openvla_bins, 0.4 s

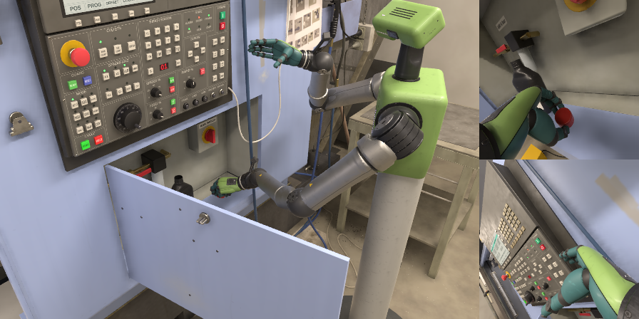R 82 -343 1267, -74 38 -56, -63 -69 36, 96, tips 15 -12 123, 21 106 124, 4 106 125, -13 107 122, -28 104 102. L -80 144 1672, -30 58 76, 95 26 18, 30, tips 15 -22 124, 24 -69 125, 6 -65 125, -10 -43 56, -22 -42 51. Camera 1069, -1 -86 -51

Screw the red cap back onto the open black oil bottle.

128 128 128 128 128 128 255 128 128 128 128 128 128 128 128 128 128 128 128 128 128 128 116 110 71 127 84 118 40 128 128 127 128 128 128 128 128 128 128 128 128 128 128 128
